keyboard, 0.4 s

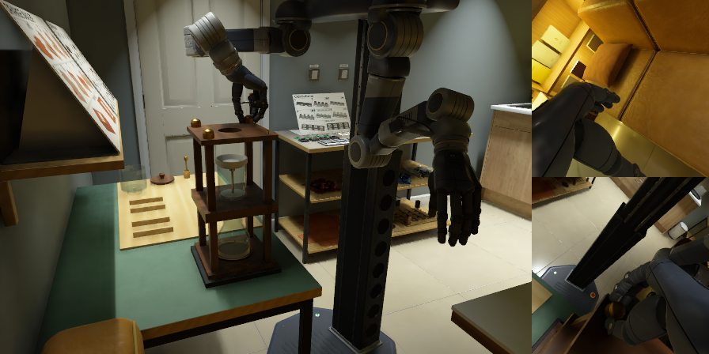R -45 164 996, 0 100 0, 85 0 52, 20, tips 15 27 125, 24 62 126, 6 63 126, -10 40 66, -21 39 59. L 332 310 654, 0 100 0, 21 0 98, 96, tips 15 12 123, 21 -106 124, 4 -106 125, -13 -107 122, -28 -104 102. Base. Camera 547, 0 32 95, 100 0 0

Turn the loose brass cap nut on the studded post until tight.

R> d1 e23 x18 thumb 1 17 -6 index -2 -6 -3 middle 0 -5 -3 ring 0 0 -2 little 0 0 -2
